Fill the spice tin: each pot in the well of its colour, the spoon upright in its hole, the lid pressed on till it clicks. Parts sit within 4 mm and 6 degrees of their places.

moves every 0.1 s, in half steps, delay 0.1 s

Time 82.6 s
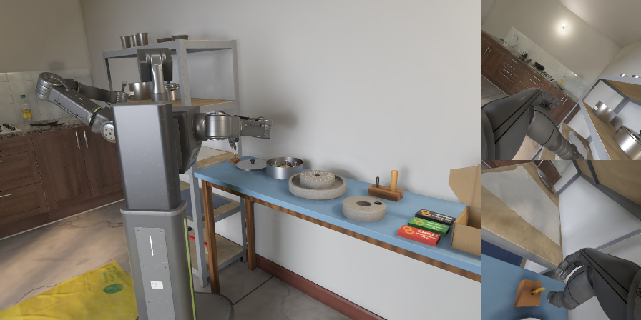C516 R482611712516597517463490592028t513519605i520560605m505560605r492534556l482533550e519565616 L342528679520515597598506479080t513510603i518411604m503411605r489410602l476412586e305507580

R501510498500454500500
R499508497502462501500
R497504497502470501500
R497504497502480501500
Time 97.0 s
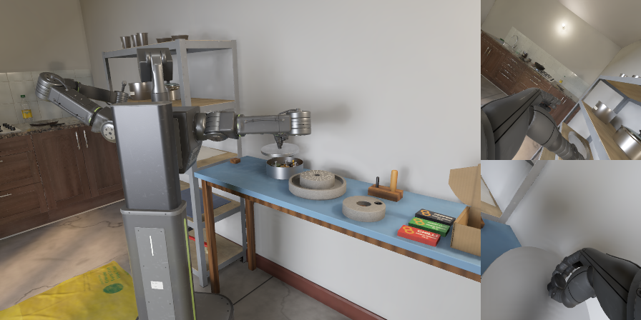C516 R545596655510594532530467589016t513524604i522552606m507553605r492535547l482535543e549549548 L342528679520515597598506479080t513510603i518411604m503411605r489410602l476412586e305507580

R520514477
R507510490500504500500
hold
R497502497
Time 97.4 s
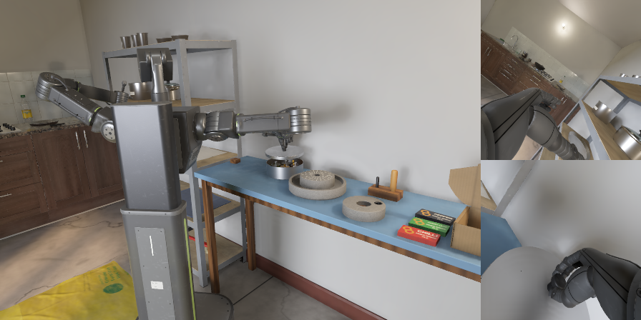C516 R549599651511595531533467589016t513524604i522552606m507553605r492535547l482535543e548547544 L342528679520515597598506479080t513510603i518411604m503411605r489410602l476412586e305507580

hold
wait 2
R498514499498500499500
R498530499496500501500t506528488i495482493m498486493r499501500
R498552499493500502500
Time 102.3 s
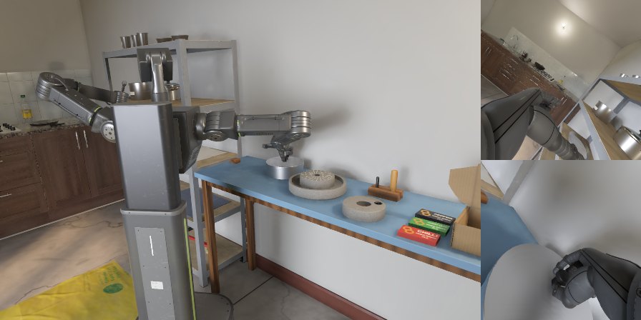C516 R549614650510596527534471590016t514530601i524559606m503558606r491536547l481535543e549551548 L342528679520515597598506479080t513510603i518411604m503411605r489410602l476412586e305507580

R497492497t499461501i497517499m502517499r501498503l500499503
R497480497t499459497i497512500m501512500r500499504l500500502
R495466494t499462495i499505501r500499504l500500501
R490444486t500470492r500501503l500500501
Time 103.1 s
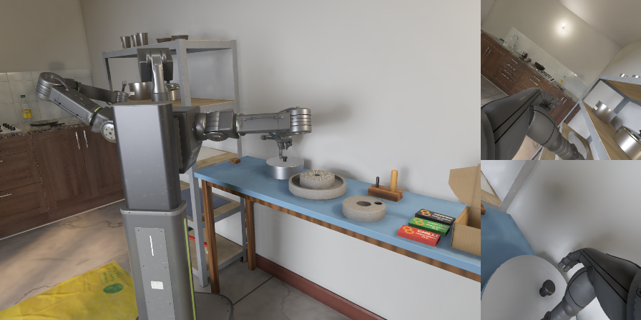C516 R546601647510596527534471589080t513487601i520579606m505579605r492534555l482533548e548546542 L342528679520515597598506479080t513510603i518411604m503411605r489410602l476412586e305507580

R427460410t500506501l500500501
R438472424l500500501
R451482441l500500501
R466490460
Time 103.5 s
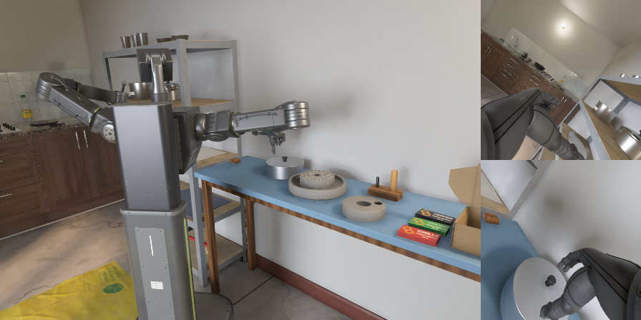C516 R536593634511596528534470589067t513499605i520579606m506579605r491533555l482533549e544539530 L342528679519515597598506479080t513510603i518411604m503411605r489410602l476412586e305508580

R479494474
R488498486l500500501
R492500493
hold
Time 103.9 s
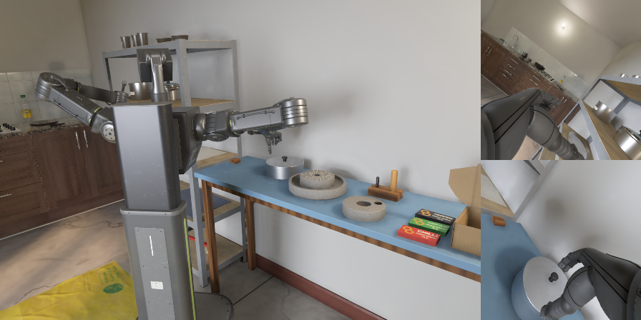C516 R532592629510596527534471589067t513499605i520579606m506579605r491533555l482533550e542537526 L342528679519515597598506479080t513510603i518411604m503411605r489410602l476412586e305508580

hold
hold
hold
hold
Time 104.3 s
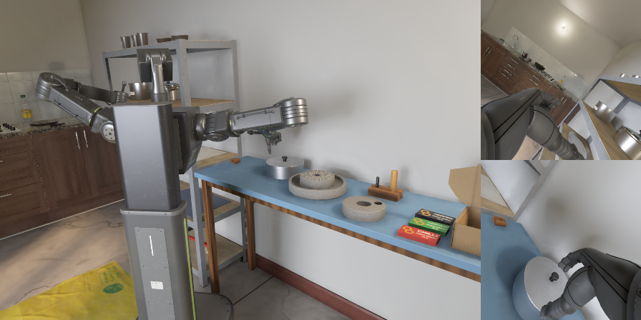C516 R532592629510596527534471589067t513500605i520579606m506579605r491533555l482533550e541536526 L342528679520515597598506479080t513510603i518411604m503411605r489410602l476412586e305508580

hold
hold
hold
hold
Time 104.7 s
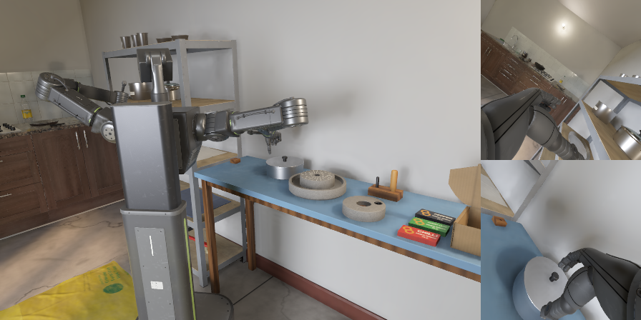C516 R532592629510596527534471589067t513500605i520579606m506579605r491533555l482533550e541536526 L342528679520515597598506479080t513510603i518411604m503411605r489410602l476412586e305508580

done
